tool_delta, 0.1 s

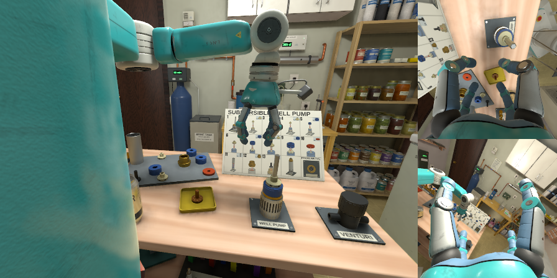R 246 -287 67, -21 7 97, 95 25 19, 126, tips 0 -73 123, 72 0 123, 0 72 123, -72 0 123. L 112 130 395, -2 100 1, 52 2 -85, 55, tips 0 34 123, 34 0 123, 0 -34 123, -34 0 123. Base. Head 60 19. Camera 311, 0 33 95, 100 0 0

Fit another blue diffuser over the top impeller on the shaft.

R500500500 L498445504500500506499t500500500i500500500m500500500r500500500 B500500500
